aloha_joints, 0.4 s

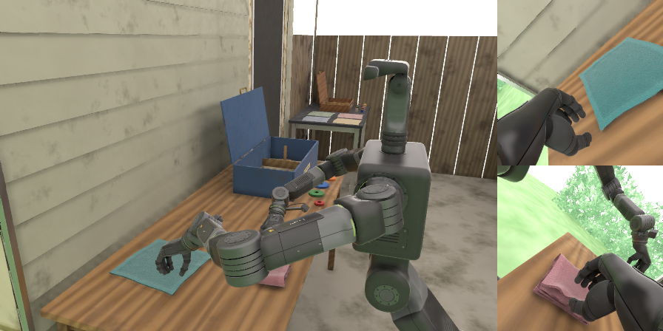R joints 57 54 -86 101 132 -42 -87, 353 -100 839, -3 40 -92, -8 91 40, 27, tips 15 26 124, 21 68 125, 4 68 125, -13 69 122, -28 70 109. L joints 78 41 -95 92 39 -52 65, 588 180 882, 11 0 -99, -99 9 -11, 27, tips 15 -26 124, 21 -68 125, 4 -68 125, -13 -68 121, -28 -70 109. Torso joints 319. Base. Camera 15 1083 1572, 33 -89 -31, -94 -35 1
[1.354, 0.720, -1.650, 1.600, 0.685, -0.905, 1.138, 0.28, 0.015, -0.026, 0.124, 0.021, -0.068, 0.125, 0.004, -0.068, 0.125, -0.013, -0.068, 0.121, -0.028, -0.070, 0.109, 0.989, 0.950, -1.498, 1.765, 2.301, -0.728, -1.514, 0.28, 0.015, 0.026, 0.124, 0.021, 0.068, 0.125, 0.004, 0.068, 0.125, -0.013, 0.069, 0.122, -0.028, 0.070, 0.109, 0.319, 0.000, 0.000, 0.000]

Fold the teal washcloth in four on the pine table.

[1.354, 0.720, -1.650, 1.600, 0.685, -0.905, 1.138, 0.28, 0.015, -0.026, 0.124, 0.021, -0.067, 0.125, 0.004, -0.067, 0.125, -0.013, -0.068, 0.121, -0.028, -0.070, 0.109, 1.032, 0.969, -1.508, 1.800, 2.266, -0.734, -1.444, 0.30, 0.015, 0.025, 0.124, 0.021, 0.068, 0.125, 0.004, 0.069, 0.125, -0.013, 0.068, 0.122, -0.028, 0.071, 0.109, 0.319, 0.000, 0.000, 0.000]
